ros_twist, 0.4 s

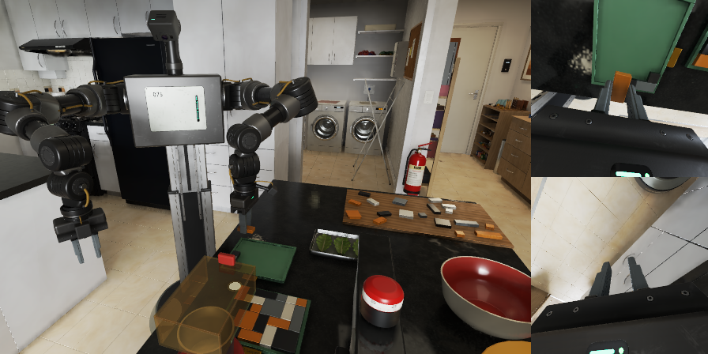R 588 -224 1013, 0 0 -100, -45 90 0, 30. L 521 209 1011, 0 -1 -100, 86 -52 0, 25. Base. Camera 1329 118 1496, -92 18 -36, 19 98 0

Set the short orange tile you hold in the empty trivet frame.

right_twist: {linear: {x: 0.000, y: 0.000, z: 0.000}, angular: {x: 0.00, y: 0.00, z: 0.00}}
right_gripper: {position: 0.030}
left_twist: {linear: {x: 0.163, y: 0.006, z: -0.077}, angular: {x: 0.02, y: 0.00, z: 0.07}}
left_gripper: {position: 0.021}
cmd_vel: {linear: {x: 0.000, y: 0.000}, angular: {z: 0.000}}
